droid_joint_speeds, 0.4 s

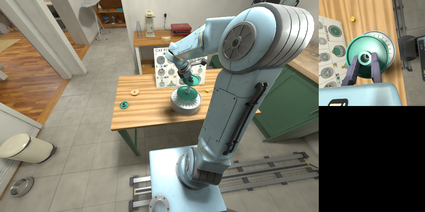R joints 18 15 28 112 -68 82 -81, 478 -69 1094, 1 -57 -82, -100 0 0, 28. Torso joints 512. Base. Camera 14 175 1491, 60 -7 -80, -12 -99 0

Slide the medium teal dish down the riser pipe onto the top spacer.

[-0.01, 0.03, 0.00, 0.03, -0.01, -0.04, 0.07, 0.74, 0.000, 0.000, 0.000, 0.000]
